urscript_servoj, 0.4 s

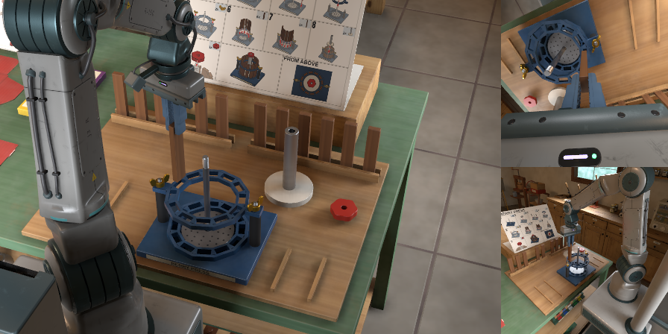R joints -49 8 -48 121 7 54 12, 438 30 271, 0 0 -100, 26 97 0, 11. Torso joints 545. Base. Camera -614 -482 1186, 71 25 -66, 33 -94 1
servoj([-0.8560, 0.1381, -0.8340, 2.1046, 0.1216, 0.9454, 0.2175])
rq_move(230)
set_torso([0.545])
set_base([0.000, 0.000, 0.0000])

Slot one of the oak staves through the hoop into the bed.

servoj([-0.8604, 0.2007, -0.8683, 2.1501, 0.2111, 0.8666, 0.1186])
rq_move(255)
set_base([0.000, 0.000, 0.0002])
